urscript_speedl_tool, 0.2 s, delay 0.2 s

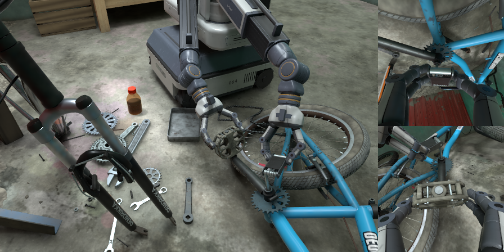R 118 613 646, 48 50 -72, -87 17 -47, 97, tips 0 -59 146, 12 55 147, -12 56 147. L 251 570 513, -18 73 -66, 78 -31 -54, 36, tips 0 26 145, 12 -27 146, -12 -27 146. Camera 821, 0 66 75, 100 0 0

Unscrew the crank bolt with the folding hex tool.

speedl(in_tool([0.000, 0.000, 0.000, 0.00, 0.00, 0.00]), a=5) # right
rq_move(88) # right
set_thumb([0.000, 0.000, 0.000]) # right
set_index([0.000, 0.000, 0.000]) # right
set_middle([0.000, 0.000, 0.000]) # right
speedl(in_tool([-0.004, -0.023, 0.001, -0.24, 0.08, -0.25]), a=5) # left
rq_move(212) # left
set_thumb([0.000, 0.000, 0.000]) # left
set_index([0.000, 0.000, 0.000]) # left
set_middle([0.000, 0.000, 0.000]) # left
